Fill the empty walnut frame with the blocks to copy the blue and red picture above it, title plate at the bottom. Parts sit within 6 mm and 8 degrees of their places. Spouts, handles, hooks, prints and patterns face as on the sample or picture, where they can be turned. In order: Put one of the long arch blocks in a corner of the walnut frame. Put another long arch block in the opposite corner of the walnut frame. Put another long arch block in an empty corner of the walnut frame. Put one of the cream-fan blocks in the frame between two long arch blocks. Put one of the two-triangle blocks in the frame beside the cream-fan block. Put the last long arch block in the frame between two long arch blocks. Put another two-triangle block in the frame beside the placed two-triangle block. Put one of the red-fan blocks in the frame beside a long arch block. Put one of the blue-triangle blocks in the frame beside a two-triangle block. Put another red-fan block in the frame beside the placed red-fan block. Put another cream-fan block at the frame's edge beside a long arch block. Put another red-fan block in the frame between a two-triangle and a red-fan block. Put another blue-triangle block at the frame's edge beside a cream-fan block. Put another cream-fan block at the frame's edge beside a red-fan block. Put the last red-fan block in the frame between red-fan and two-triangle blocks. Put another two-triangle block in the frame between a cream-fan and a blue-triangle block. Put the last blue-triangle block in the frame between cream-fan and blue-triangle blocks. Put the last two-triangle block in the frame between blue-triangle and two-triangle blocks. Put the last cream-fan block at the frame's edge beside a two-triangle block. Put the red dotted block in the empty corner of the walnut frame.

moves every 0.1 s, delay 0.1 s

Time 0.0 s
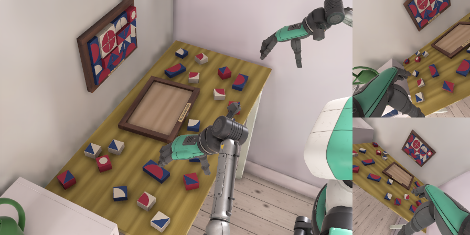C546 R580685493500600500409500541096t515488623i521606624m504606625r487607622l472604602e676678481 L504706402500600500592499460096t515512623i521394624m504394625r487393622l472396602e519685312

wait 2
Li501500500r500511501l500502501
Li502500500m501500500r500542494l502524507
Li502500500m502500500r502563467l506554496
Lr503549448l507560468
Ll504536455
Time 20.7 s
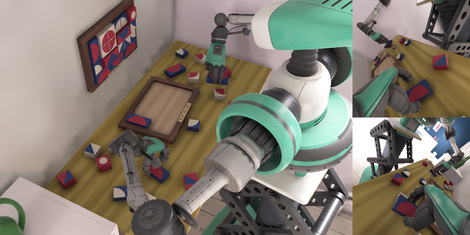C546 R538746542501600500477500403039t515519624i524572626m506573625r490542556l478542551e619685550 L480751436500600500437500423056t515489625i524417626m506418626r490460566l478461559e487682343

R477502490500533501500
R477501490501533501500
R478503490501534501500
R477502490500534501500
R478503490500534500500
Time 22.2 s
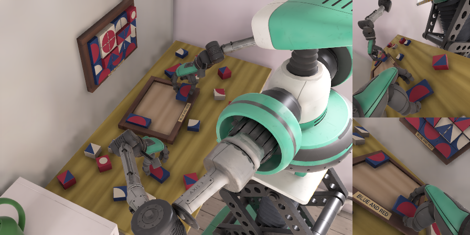C546 R504750528500600499406500535039t515519624i524572626m506573625r490542556l478542551e608694548 L480751436500600500437500423056t515489625i524417626m506418626r490460566l478461559e487682343

hold
R501504501501501500500t502514498i499493499r500501500
R502507501501502500500
R501508500
R501507500500501500500
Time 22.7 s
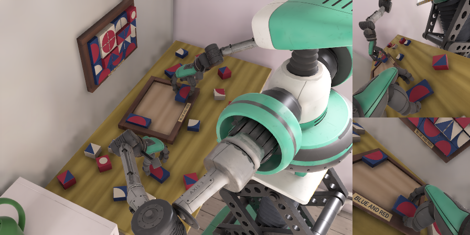C546 R504752528501600501407500538039t516519625i524573626m506573625r490543556l478542551e607695547 L480751436500600500437500423056t515489625i524417626m506418626r490460566l478461559e487682343

R502505501
R503502501
R503500501
hold
hold
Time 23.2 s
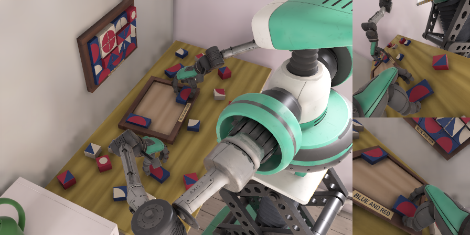C546 R505754528500600501408500538039t516519625i523573626m506573625r490543556l478542551e608696547 L480751436500600500437500423056t515489625i524417626m506418626r490460566l478461559e487682343

Rt501510498i500494499m500496499 L501506500t500497500i499502500m500503500
R501501501t500504500i500498500m500499500 L502513500t500495500i499505500m500505500
Rt500499500i500501500m500501500 L501514500500501501500m500505500
R501500500t500499500i499501500m500501500 L500511500t500496500i500505500m500505500
R501499500t500498500i499502500m500502500 L500507500500500500500t500496500i500506500m500505500
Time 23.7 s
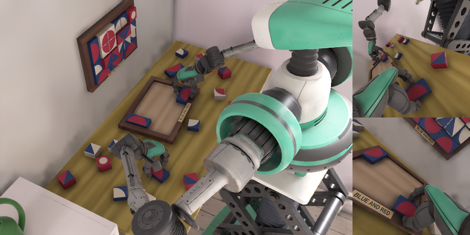C546 R505755528500600501408500538041t516518625i524574626m506574626r490543556l478542551e608696547 L481755436500600500436500423048t515485625i523422626m506422626r490460566l478461559e488684344

R501496500t500498500i500502500m500502500 Lt500496500i500506500m500505500
R500489500t500495500i500506500m500505500r500499501l500499501 Lt500496500i500506500m500506500
R500484501t500494500i500508500m500507500r500500503 L501499500t500498499i500502499m500501499
R499487508500501500500t499496500r500499504l500499504 L500498500t500493499i500503499m500502499r500500499l501500499
R499492518500502500500i500502500r500497505l501498505 L500496501500499500500t500487498i500504499m500504498r500500497l501500497
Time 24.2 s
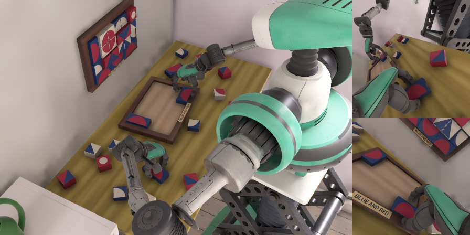C546 R506751529500600501408500538052t516513625i523580626m507580626r490542557l478541551e609694547 L481757436500600500436500423041t515483625i523428626m506428626r490460566l478461559e488685344

R499496534500504500500r500497504l501499505 L501491504500496500500t501486498i500506499m500506498
R499496548500505500500r500498504 L502486509500491500500t501486498i499507499m500507498r500500497l501500497
R498496559500506500500r500500502l500500503 L503482517500482500500r500500497
R497497564500507500500r500500502 L504482524500475500500i499507499l500500498
R498499566500508500500e496492503 L504486529500470500500r500500497l500500498
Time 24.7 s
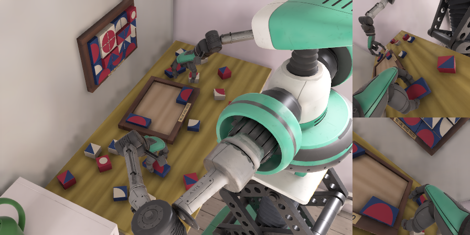C546 R505748549501600500411501545056t515511625i523582626m507583626r490539564l479539558e611691549 L481752440500600500448500415039t515481624i524428625m507428625r490460561l479461556e488683344

R498501567500507500500r500501501 L505490532500466500500e495507508
R497503567501507500500r500501501 L506494533500464500500r500499497l500499498e494516513
R497504566501507501500 L506497533500465500500
R498505561501507501500 L506499533501465500500
R498505554501506500500 L505499533501464501500t502486498r500499499l500499499
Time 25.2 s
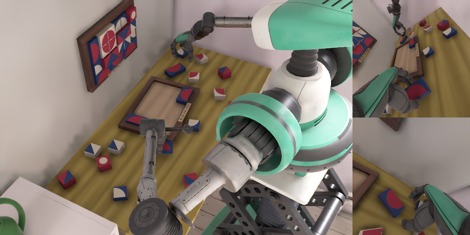C546 R504749588501600500418501558056t515511625i523582626m507583626r490540566l478539559e603689549 L484747458500600499512499401039t515481624i524428626m507428625r490459557l479460552e485694352

R499507539501505500500 L505500533500464501500
R499506525 L505502533500464500500
R499504511 L505503533500464500500r499499499l500499499
R499501503500501500500 L506503533499464501500
L506503530499467501500
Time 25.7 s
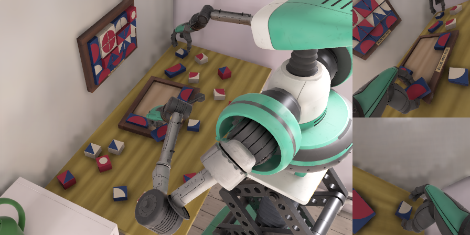C546 R503752603501600500422501562056t515511625i523582626m507583626r490540566l478539559e595690548 L486748476501600500571500429039t516481625i524428626m507428625r490458556l478458551e488717379

L506503527499471501500
L505505519499479500500
L503505512500486500500
L502504505
hold
